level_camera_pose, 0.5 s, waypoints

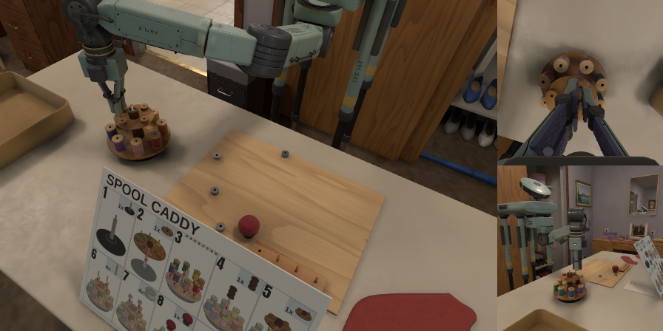R -301 543 685, 0 100 0, -99 0 12, 3. Base. Camera 709, 4 73 68, 100 -5 0
R425636421500600500401500512003 B500500500

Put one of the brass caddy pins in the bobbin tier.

R425637422500600500401500512000
